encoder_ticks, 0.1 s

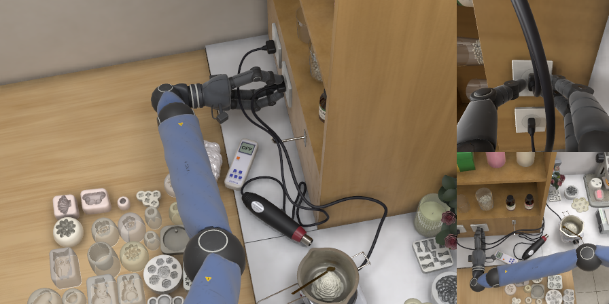R joints 71 18 -85 28 -4 -98 -66, 1083 -593 141, 0 -100 -7, 3 7 -100, 24, tips 0 -24 176, 15 22 177, -15 23 177. Torso joints 650. Camera 48 -400 1677, 49 -3 -87, -17 -98 -6
2854,2257,1078,2365,2001,931,1295,24,0,-24,176,15,22,177,-15,23,177,650

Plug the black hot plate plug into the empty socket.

2854,2257,1078,2366,2001,929,1295,35,0,-32,177,15,31,178,-15,31,178,650
